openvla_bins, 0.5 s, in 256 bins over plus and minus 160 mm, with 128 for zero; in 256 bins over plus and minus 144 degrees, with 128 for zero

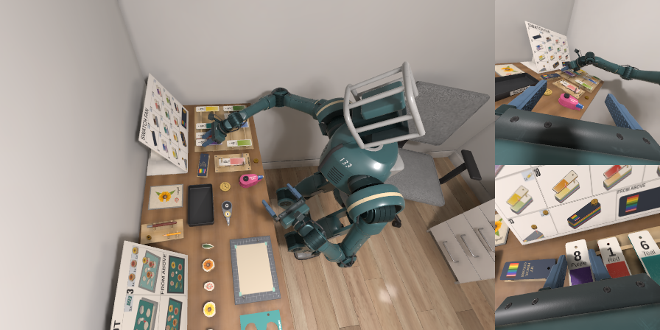R -219 -124 1209, -77 42 47, -12 -83 54, 41. L 115 116 918, -56 -67 48, 82 -49 29, 110. Base. Camera 1004, 7 -55 -83

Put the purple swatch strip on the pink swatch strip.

196 166 91 128 128 128 74 128 128 128 128 128 128 255 128 128 128
